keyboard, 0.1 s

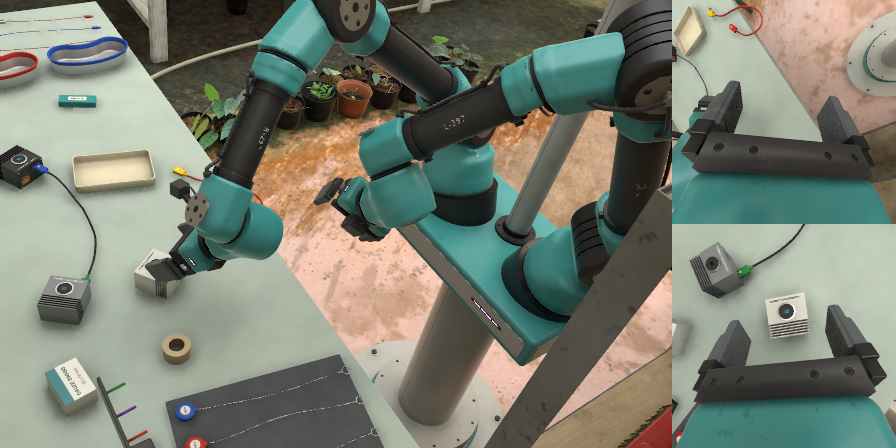R -156 853 763, -70 66 27, 36 -1 93, 94. L 133 761 808, -31 77 56, 83 50 -22, 94. Camera 956, 11 70 71, 99 -15 0

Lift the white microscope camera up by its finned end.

R> a1 f3
